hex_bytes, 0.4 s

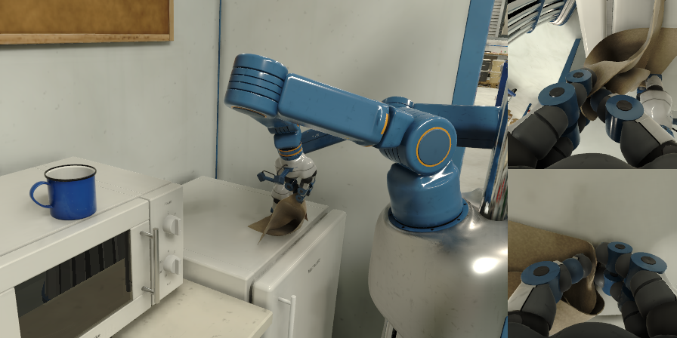R 107 550 1309, -10 98 19, 42 -13 90, 2, tips 0 -12 113, 15 12 115, -15 12 115. L 144 423 1134, 29 93 23, -84 13 53, 0, tips 0 4 116, 19 -5 118, -17 -9 120. Camera 1426, 1 31 95, 100 -5 0

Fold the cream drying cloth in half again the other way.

814811770800800800FFF80081A7F7800800800800800800800800800800800800FFF800800800800800800800800800
